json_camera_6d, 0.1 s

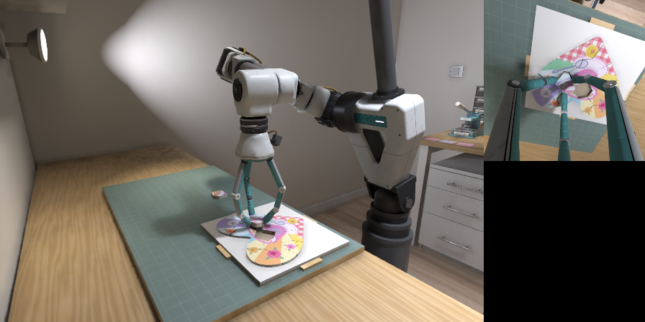R 31 131 685, 3 96 28, 29 26 -92, 34, tips 0 -23 199, 20 12 199, -21 12 199. Base. Camera 1169, -3 -96 -28
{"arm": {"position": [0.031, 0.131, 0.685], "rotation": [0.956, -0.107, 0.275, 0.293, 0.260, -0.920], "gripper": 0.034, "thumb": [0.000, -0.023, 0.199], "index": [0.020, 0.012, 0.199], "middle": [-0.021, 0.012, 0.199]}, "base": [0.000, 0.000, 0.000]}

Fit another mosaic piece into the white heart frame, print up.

{"arm": {"position": [0.032, 0.132, 0.684], "rotation": [0.954, -0.106, 0.279, 0.298, 0.255, -0.920], "gripper": 0.019, "thumb": [0.000, -0.016, 0.197], "index": [0.010, 0.006, 0.196], "middle": [-0.012, 0.005, 0.196]}, "base": [0.000, 0.000, 0.000]}
